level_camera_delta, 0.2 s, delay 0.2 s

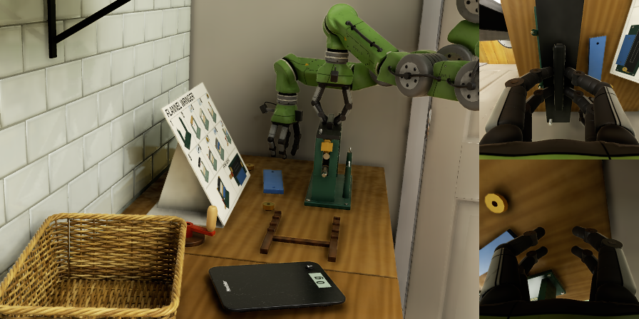R 157 494 1928, 0 100 0, 53 0 85, 42, tips 18 -29 146, 18 28 147, -18 29 146, -18 -29 146. L 258 339 1698, -2 100 -1, -98 -1 19, 14, tips 19 14 147, 18 -16 146, -18 -15 146, -18 15 147. Base. Camera 1442, 1 26 96, 100 -5 0

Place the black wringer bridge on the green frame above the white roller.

R469496480500500500499i500500500m500499500r500500500 L494475497500500500525t500514500i500487500m500487500r500513500 B500500500
